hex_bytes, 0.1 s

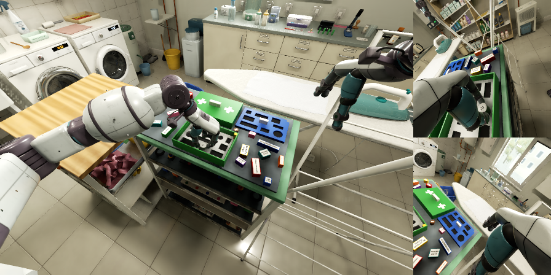R 348 298 367, 0 100 0, 14 0 99, 119, tips 21 -14 152, 30 130 154, 6 130 155. L -12 522 403, -14 99 -1, -99 -14 -5, 12, tips 22 -34 153, 23 -78 155, 9 -55 82. Camera 574, 0 77 64, 100 0 0

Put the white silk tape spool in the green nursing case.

80080080080080080000080080080080080080080080080080080D80C86D7F7801FFF800800800800800800800800800
